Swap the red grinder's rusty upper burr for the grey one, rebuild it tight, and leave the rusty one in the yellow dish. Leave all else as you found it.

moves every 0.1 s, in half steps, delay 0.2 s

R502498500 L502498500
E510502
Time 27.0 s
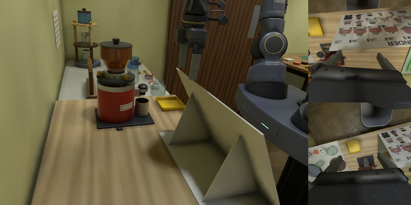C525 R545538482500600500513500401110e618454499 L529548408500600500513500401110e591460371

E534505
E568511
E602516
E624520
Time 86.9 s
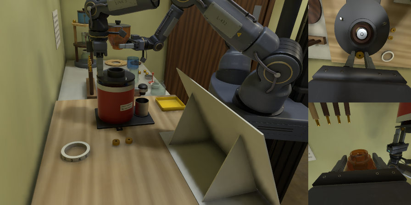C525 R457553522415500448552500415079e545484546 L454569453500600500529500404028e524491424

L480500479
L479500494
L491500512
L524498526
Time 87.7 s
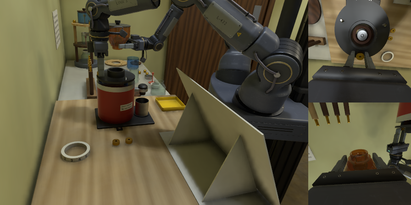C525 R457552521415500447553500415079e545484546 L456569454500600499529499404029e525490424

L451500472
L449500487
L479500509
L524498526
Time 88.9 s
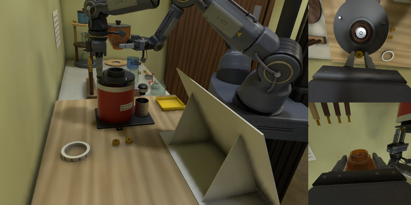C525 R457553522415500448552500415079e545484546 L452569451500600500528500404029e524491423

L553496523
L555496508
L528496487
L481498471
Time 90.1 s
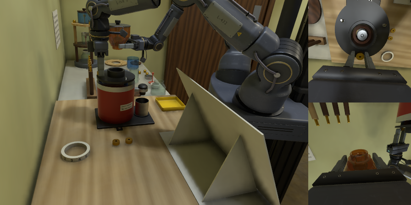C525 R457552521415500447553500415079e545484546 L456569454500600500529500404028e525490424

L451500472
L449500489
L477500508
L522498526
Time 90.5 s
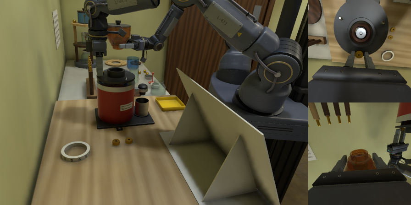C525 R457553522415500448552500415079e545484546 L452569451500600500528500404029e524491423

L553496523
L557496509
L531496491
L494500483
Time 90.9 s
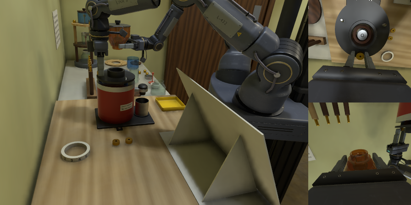C525 R457552521415500447553500415079e545484546 L456569454500600499529499404029e525490424

L473500492
L475500497
hold
hold
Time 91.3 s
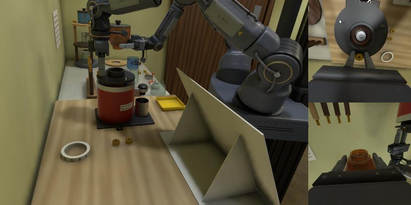C525 R457553522415500448552500415079e545484546 L454569453500600500529500404028e525489423

hold
L489498485
L476498478
L477500493
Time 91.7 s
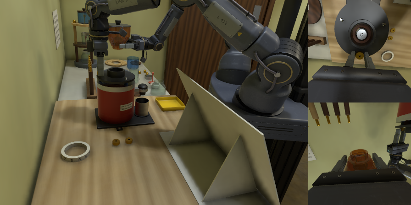C525 R457552522415500448552500415079e545484546 L454569453500600500529500404028e525490424

L490500513
L524498526
L554498521
L557498507
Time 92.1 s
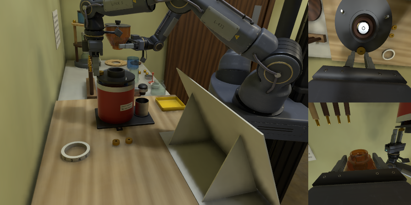C525 R457553522415500448552500415079e545484546 L451569453500600499529499404029e523494424

L528496487
L483498472
L450500474
L452500490
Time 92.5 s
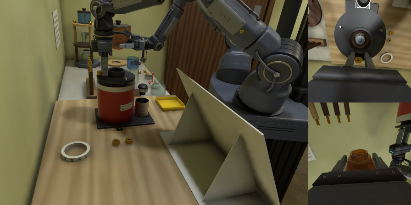C525 R458552522415500448552500415079e545484546 L456568453500600500528500404029e526488423

L477500508
L524498526
L553498523
L555498508
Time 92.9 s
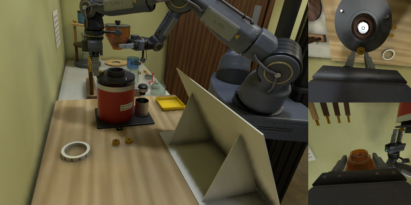C525 R457553522415500448552500415079e545484546 L450569452500600500529500404029e522495424

L528496487
L484498470
L451500472
L450500489
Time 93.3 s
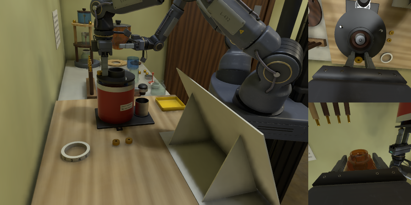C525 R458552522415500448552500415079e545484546 L458568453500600500528500404029e527487423

L477500508
L522498526
L553496523
L557496509
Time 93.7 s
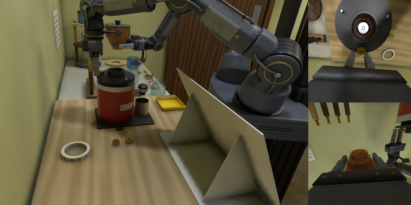C525 R457553521415500448552500415079e545484546 L451569452500600499529499404029e523493424

L528496487
L484498470
L450500474
L449500489
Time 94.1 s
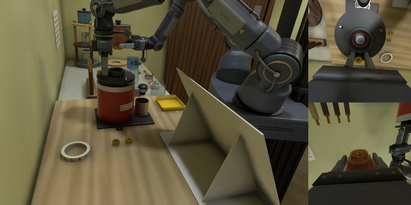C525 R458552522415500448552500415079e545484546 L458568453500600500528500404029e527486423

L477500508
L522498526
L555498524
L557498509
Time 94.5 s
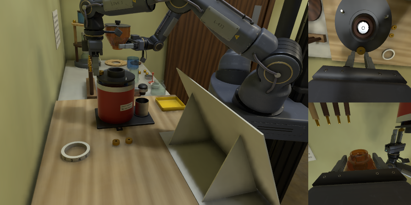C525 R457553521415500448552500415079e545484546 L451568452500600499529499404029e523494424

L528496487
L482498469
L452500475
L452500490
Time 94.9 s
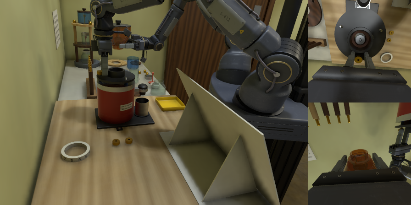C525 R458552522415500448552500415079e545484546 L456568453500600500528500404029e526487423

L480500512
L524498526
L553498523
L553498508
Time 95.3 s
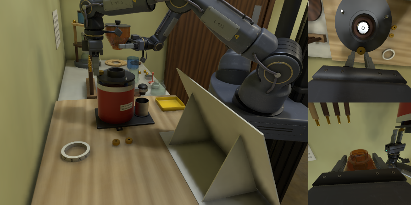C525 R457553522415500448552500415079e545484546 L450568452500600500529500404029e522494424

L528496487
L494498483
L473498492
L477500498
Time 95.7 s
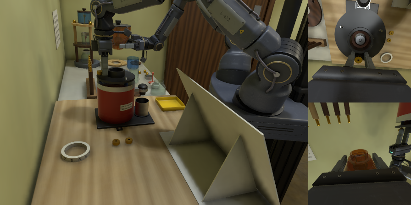C525 R458552522415500448552500415079e545484546 L458568453500600500529500404029e527486423

hold
L503498499
L503498499500500500491
hold
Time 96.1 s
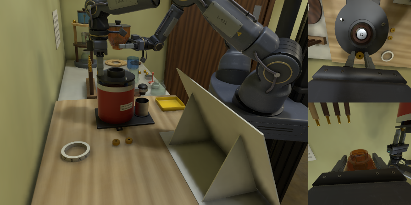C525 R457553522415500448552500415079e545484546 L454568453500600500529500404028e525490424

hold
hold
L503498497502498501500
L501494496502484501500
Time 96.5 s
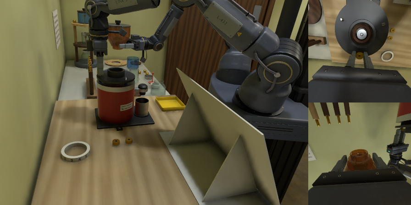C525 R457552522415500448552500415079e545484546 L454568453500600500529500404023e524490424

L501492498500472500500
L503494499500478500500
hold
hold
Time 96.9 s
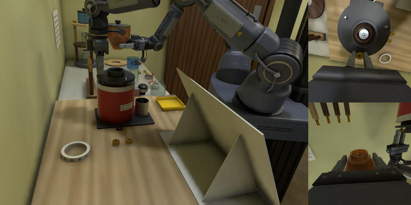C525 R457552522415500448552500415079e545484546 L454568453500600500540500408023e525490424

hold
L501482498
L502464494
L508454475499502502500
L514460452500504500500
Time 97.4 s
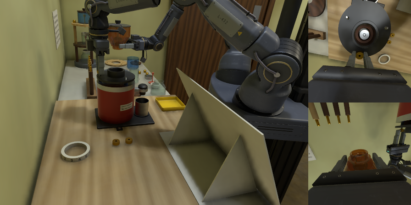C525 R457553522415500448552500415079e545484546 L454567453500600500541500409023e525490424

L520474422500506500500
L523494402500508500500
L525520396500508500500
L522542404500508500500
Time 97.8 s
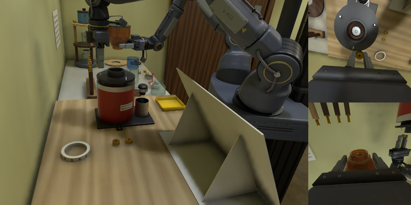C525 R457553522415500448552500415079e545484546 L456559442500600500539500408023e530480415

L520564415498506499500
L518576426498506499500
L518584432500506500500
L516586431500506500500
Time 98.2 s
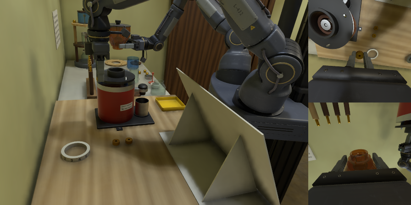C525 R457552522415500448552500415079e545484546 L460567425500600500534500406023e531478407

L516588437500506500500
L515592446
L510598463
L506602479500502500500
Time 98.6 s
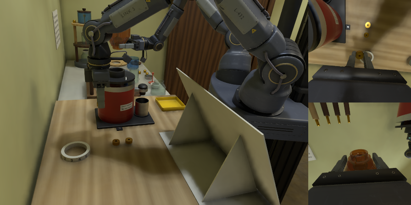C525 R457552522415500448552500415079e545484546 L463585411501600500530500405023e527482400

L504594491
L502586494
L501568496
L503554499501500503512
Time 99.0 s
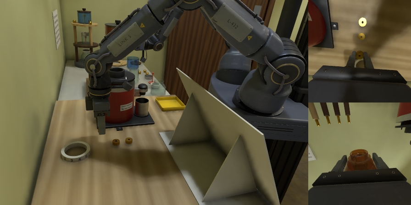C525 R457552522415500448552500415079e545484546 L464606406501600500529500404023e521493398

L502528501
hold
hold
hold
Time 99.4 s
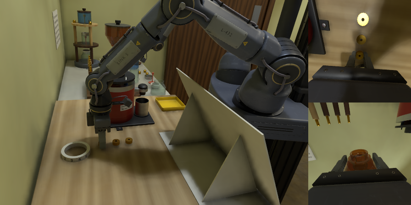C525 R457552522415500448552500415079e545484546 L464617405500600500529500404023e517500399

hold
L503498499
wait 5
L502498501
hold
hold
hold
L500472500
L502444501500500500540
